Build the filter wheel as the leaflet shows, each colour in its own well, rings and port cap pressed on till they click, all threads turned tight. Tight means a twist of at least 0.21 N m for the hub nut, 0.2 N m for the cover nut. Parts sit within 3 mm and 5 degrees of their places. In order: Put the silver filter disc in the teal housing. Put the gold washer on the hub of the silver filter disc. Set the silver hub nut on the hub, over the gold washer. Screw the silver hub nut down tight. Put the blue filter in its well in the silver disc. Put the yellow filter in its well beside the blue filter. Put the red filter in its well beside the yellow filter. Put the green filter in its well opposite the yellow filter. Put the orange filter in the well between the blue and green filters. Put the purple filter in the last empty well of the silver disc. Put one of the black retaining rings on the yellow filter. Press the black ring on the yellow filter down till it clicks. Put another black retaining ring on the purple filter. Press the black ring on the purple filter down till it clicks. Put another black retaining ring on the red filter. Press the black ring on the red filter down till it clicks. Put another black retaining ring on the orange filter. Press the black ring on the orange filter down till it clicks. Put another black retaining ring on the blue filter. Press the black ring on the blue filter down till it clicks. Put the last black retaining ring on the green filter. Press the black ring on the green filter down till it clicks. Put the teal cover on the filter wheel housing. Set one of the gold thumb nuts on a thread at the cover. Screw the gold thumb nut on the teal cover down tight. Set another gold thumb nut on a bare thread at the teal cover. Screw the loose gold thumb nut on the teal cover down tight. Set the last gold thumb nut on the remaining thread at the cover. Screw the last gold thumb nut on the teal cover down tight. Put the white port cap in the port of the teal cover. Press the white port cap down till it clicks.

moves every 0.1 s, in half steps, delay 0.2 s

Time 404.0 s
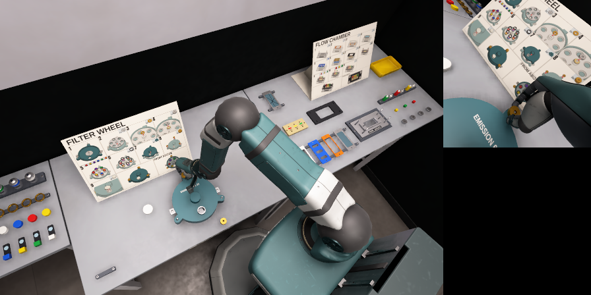C561 R481763361493600493432500573008t513530624i517562625m506545563e517623338

Rt506524491i502477490
R508500505500502500500t502508498i500492498
Rt499499500i501501500
Rt499497500i502502500
Rt498496500i501504500
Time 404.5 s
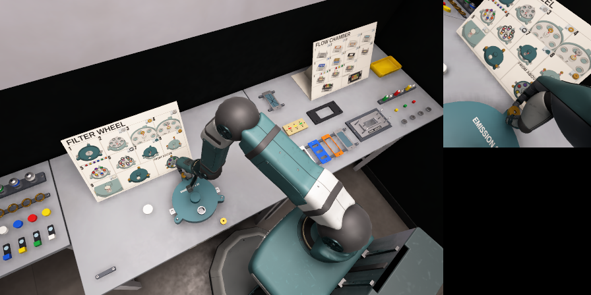C561 R482763361492599493433500574011t515528624i517564626m506545563e517623338

Rt499493500i500506500m500499505
R500500500t501495500i499507500m500498507
Rt501498500i498504500m500499509
R499500498501496497500t501500500
R497500497507482491500i499499500m500501504
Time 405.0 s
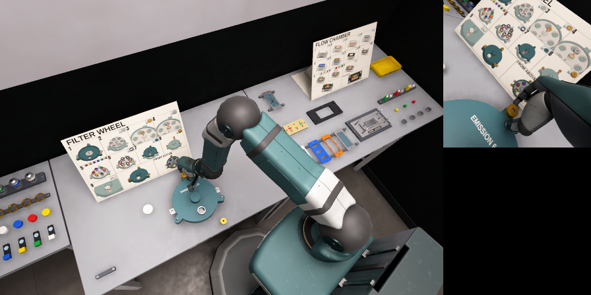C561 R482763361492599493433500574020t514522624i516572626m506543571e518623338

R496498495514470486500t501505500i500494500m500501503
R497498497511478490500
R499500498i500494500
R500500500t500504500i500494500
Ri500498499
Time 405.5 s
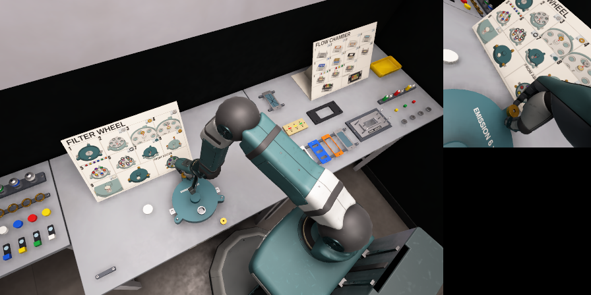C561 R482762361500600500422500563013t515527624i515567626m507544574e517623337

Rt500501500i500499499
Rt501511497i502486496m500500499
R503500501t502523492i504474491m500500497
Rt503531487i506466485
Rm500500497
Ri506467485m500500497
Rm500500497
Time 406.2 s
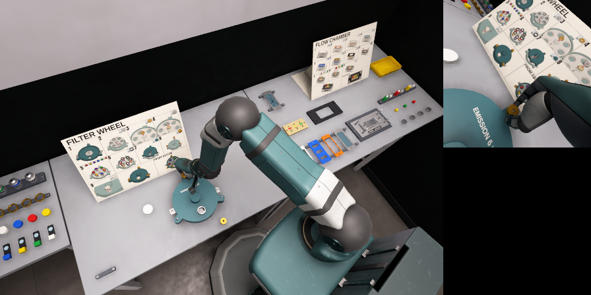C561 R482763361500600500423500563009t517530624i515564625m507544571e517623337

Rm500500497
R499500498
Rm500500497
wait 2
R499500496t500529488m500500497
hold
R499500496
